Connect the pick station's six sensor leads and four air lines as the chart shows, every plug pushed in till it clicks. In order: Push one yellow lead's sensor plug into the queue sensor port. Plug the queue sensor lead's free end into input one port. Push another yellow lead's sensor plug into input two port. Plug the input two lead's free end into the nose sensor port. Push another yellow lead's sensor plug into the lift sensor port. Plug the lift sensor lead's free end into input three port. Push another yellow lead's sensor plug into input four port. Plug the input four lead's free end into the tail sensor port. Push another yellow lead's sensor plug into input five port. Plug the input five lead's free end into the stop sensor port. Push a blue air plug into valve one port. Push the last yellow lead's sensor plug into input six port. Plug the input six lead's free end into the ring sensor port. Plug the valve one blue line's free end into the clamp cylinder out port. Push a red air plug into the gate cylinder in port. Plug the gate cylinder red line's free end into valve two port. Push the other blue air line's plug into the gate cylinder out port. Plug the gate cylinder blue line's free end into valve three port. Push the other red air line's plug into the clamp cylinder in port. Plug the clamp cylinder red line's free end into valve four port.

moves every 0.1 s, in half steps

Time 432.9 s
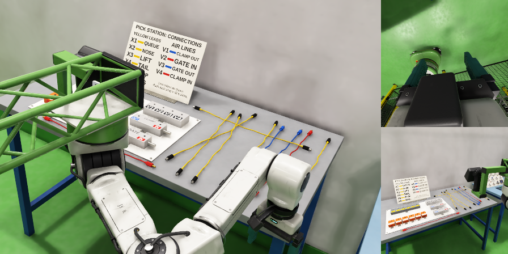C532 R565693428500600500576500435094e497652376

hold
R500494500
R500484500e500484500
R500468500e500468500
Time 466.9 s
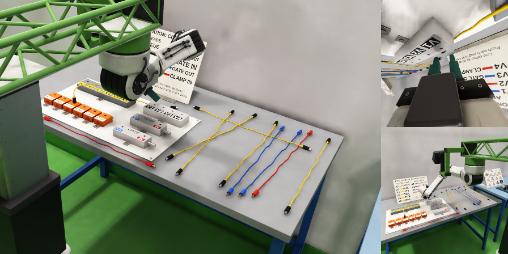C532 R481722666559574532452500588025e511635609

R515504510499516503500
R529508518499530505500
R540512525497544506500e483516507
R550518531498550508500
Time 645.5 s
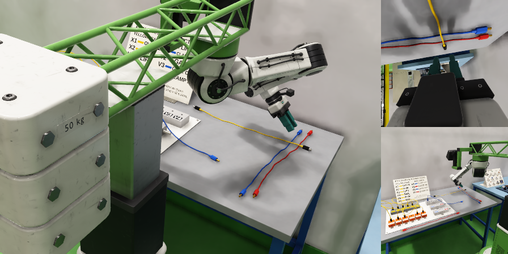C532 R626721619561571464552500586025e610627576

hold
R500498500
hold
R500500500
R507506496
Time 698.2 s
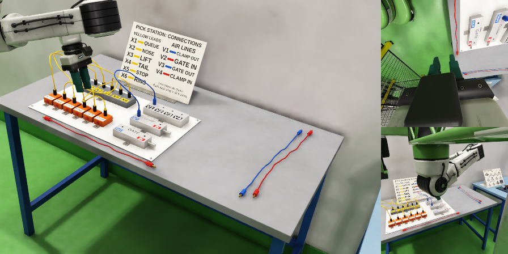C532 R425676580527595483553500585025e449589525

R596592478484498472500e515540530
R596594481485498474500
R595596484486498476500
R593596485486500476500
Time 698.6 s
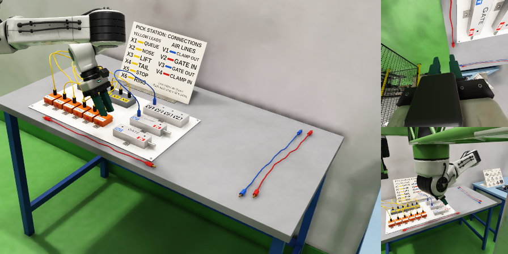C532 R445696576544586473553500585025e452598530

R593596485486500476500e512572532
R590594484487498478500e509590516
R581586485488498479500e504582511
R568574486490498483500e501562518
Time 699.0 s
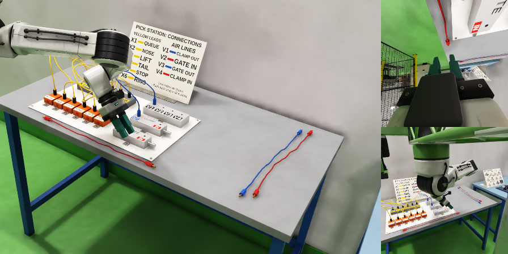C532 R464714573556575465553500585025e453615534

R551554491493498488500e499542519
R533538492495498491500e500528512
R516522495e498524501
R506510499e497522488
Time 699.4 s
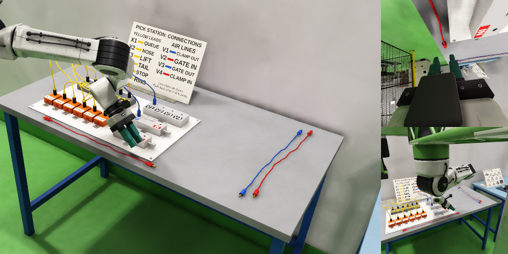C532 R470721572560571463552500585025e453621537

hold
hold
hold
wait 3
R507504496
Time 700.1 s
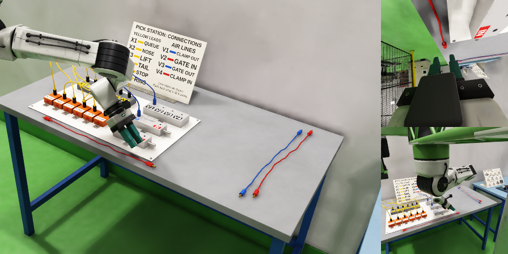C532 R470721572560571463552500585025e453623535

R514512492
R528522484
R536532479
R541540476501498502500
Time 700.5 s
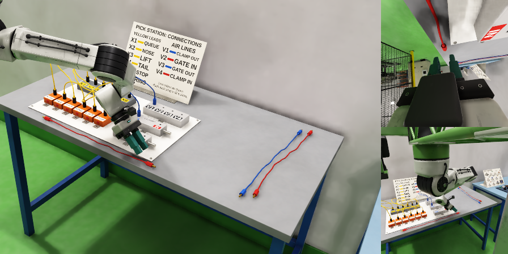C532 R477727568560571463552500585025e453625533

R540542477
R529536483
R517528490
R509518495
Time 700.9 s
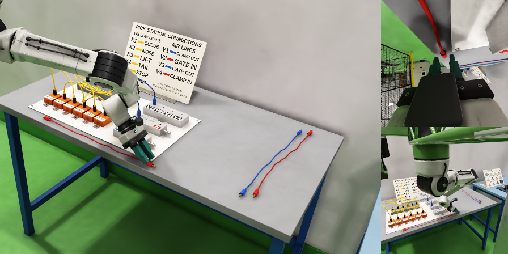C532 R482734565560571464551500586025e452630531

R502512496
R499504494
R494502490
R494502490
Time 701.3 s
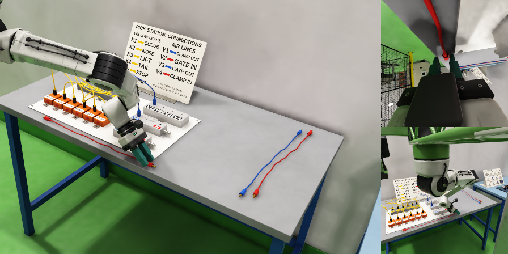C532 R482736564560571464551500586025e452631531

R496504493
R498504497
R497504499
hold
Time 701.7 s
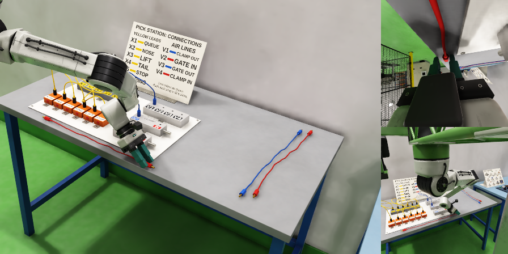C532 R481737563560571464551500586025e452631530

R500500500
hold
R500500500
R500500500500500500474
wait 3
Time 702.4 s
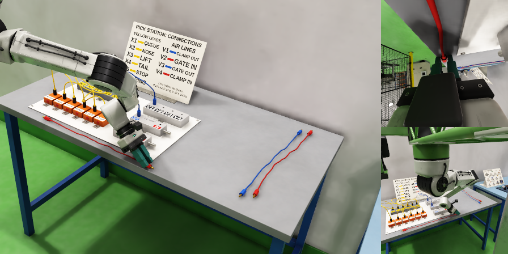C532 R481737563560571464551500586015e452631530

hold
hold
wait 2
R498492501
R497482502
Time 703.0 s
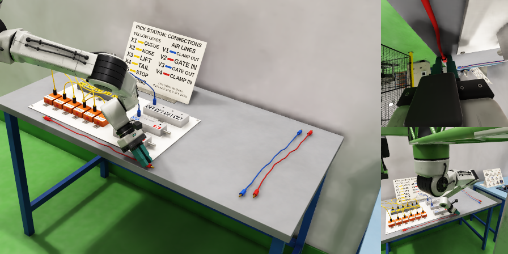C532 R481736563560571464551500586014e452631530

R497468506502502503500
R497456511506504510500
R500448521512506521500
R504444530519510528500
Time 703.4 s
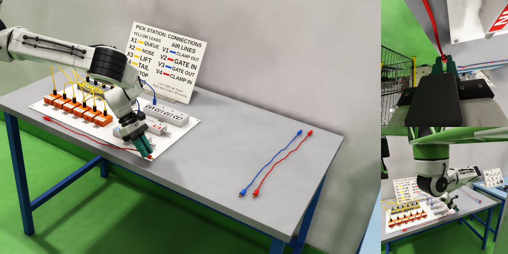C532 R481726567551579467554500584014e452624526

R510448541528516539500
R514454547536520550500
R511458547545522553500
R502462543549526552500
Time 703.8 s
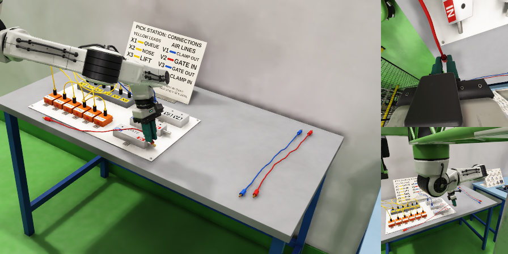C532 R483716576516598486566500575014e450620516

R491464536550530550500
R482466529552534546500
R474468522554536540500
R471470522554540538500
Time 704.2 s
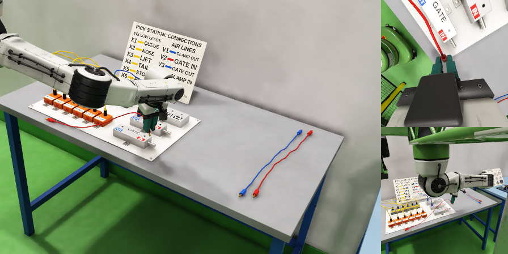C532 R479709582486596523583499556014e444630503

R477476532556540532500
R489484544556540528500
R499500549547534521500
R505516548539528515500
